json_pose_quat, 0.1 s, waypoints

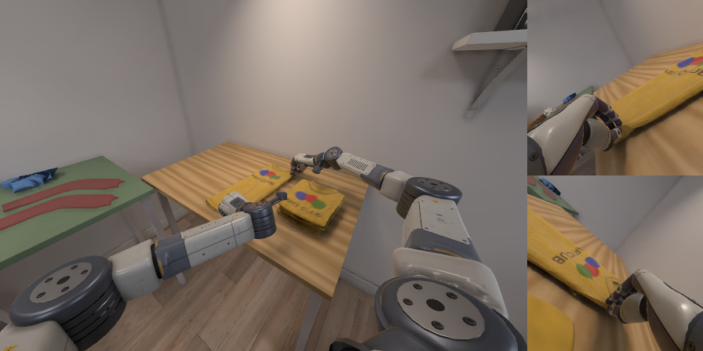R 638 -599 29, 44 6 -90, 87 22 44, 0, tips 14 40 125, 24 50 126, 3 51 126, -13 47 122, -28 49 109. L 558 -244 29, 45 -11 -88, -89 -14 -44, 0, tips 17 -44 121, 22 -58 125, 4 -55 124, -12 -52 121, -28 -54 109. Base. Head -36 32. Camera 123 -52 463, 69 -50 -52, -58 -81 0
{"right": {"position": [0.638, -0.599, 0.029], "rotation": [0.158, 0.603, 0.765, 0.161], "gripper": 0.000, "thumb": [0.014, 0.040, 0.125], "index": [0.024, 0.050, 0.126], "middle": [0.003, 0.051, 0.126], "ring": [-0.013, 0.047, 0.122], "little": [-0.028, 0.049, 0.109]}, "left": {"position": [0.558, -0.244, 0.029], "rotation": [0.113, -0.724, 0.646, -0.213], "gripper": 0.000, "thumb": [0.017, -0.044, 0.121], "index": [0.022, -0.058, 0.125], "middle": [0.004, -0.055, 0.124], "ring": [-0.012, -0.052, 0.121], "little": [-0.028, -0.054, 0.109]}, "base": [0.000, 0.000, 0.000], "head": [-0.621, 0.550]}

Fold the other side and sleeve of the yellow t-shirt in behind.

{"right": {"position": [0.636, -0.600, 0.028], "gripper": 0.001, "thumb": [0.017, 0.051, 0.120], "index": [0.021, 0.045, 0.123], "middle": [0.004, 0.052, 0.124], "ring": [-0.013, 0.052, 0.122], "little": [-0.029, 0.054, 0.110]}, "left": {"position": [0.556, -0.245, 0.029], "rotation": [0.117, -0.723, 0.646, -0.214], "thumb": [0.016, -0.046, 0.120], "index": [0.021, -0.054, 0.123], "middle": [0.004, -0.057, 0.124], "ring": [-0.013, -0.058, 0.122], "little": [-0.028, -0.060, 0.110]}, "head": [-0.618, 0.551]}
